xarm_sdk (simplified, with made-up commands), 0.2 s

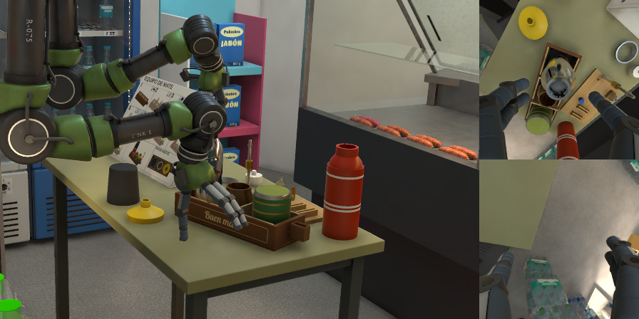R 396 -149 116, 32 -27 -91, 71 -57 41, 126, tips 0 -75 146, 12 74 147, -12 74 147. L 426 230 244, -1 0 -100, 54 84 -1, 84, tips 0 51 145, 12 -50 147, -12 -50 147. Base. Camera 250 -1534 666, 14 95 -28, 99 -13 5
right.set_servo_cartesian([396.2, -149.0, 116.2, 155.6, 0.5, 51.1])
right.set_gripper_position(850)
right.move_thumb(0.0, -74.8, 145.6)
right.move_index(11.5, 73.7, 146.7)
right.move_middle(-11.5, 73.7, 146.7)
left.set_servo_cartesian([426.1, 229.9, 243.7, -179.7, -0.2, 147.2])
left.set_gripper_position(565)
left.move_thumb(0.0, 51.3, 145.4)
left.move_index(11.5, -49.5, 146.9)
left.move_middle(-11.5, -49.6, 147.0)
base.move(0.0, 0.0, 0.0)

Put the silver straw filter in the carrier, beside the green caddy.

right.set_servo_cartesian([396.1, -148.9, 116.3, 155.6, 0.5, 51.1])
right.move_index(11.5, 73.6, 146.8)
right.move_middle(-11.5, 73.6, 146.8)
left.set_servo_cartesian([426.1, 230.7, 248.0, -179.7, -0.3, 147.2])
left.set_gripper_position(568)
left.move_thumb(0.0, 50.9, 145.3)
left.move_index(11.5, -49.4, 146.9)
base.move(0.1, -0.1, 0.0)
